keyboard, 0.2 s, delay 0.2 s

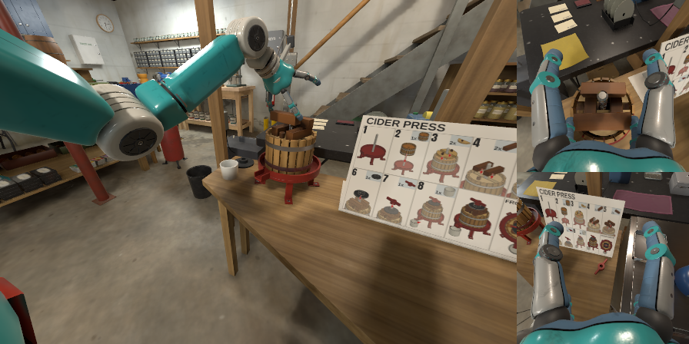R 528 -8 52, 18 57 80, 60 58 -55, 126, tips 0 -72 123, 73 0 123, 0 89 114, -89 0 114. L 107 65 559, 61 59 53, 78 -57 -28, 126, tips 0 73 123, 73 0 123, 0 -80 119, -77 0 120. Base. Head 33 30. Camera 1098, 0 50 87, 100 0 0

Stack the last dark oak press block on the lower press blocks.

L> d4 f4 w2 e1 x2
